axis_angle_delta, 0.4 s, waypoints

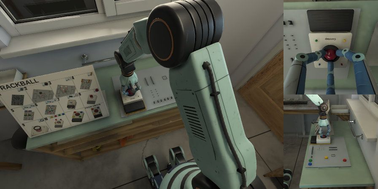R 478 125 75, 0 0 -100, 51 86 0, 34, tips 0 -25 146, 22 12 146, -21 12 146. Base. Head -17 57. Camera 43 189 698, 52 -16 -84, -30 -95 0

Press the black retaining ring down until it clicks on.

position: 0.0 -0.1 -0.4; rotation: -0.25 0.97 -0.05 0.5; gripper: 3.4; thumb: 0.0 -0.1 0.1; index: -0.1 0.1 0.2; middle: 0.0 0.1 0.2
base: 0.0 0.0 0.0
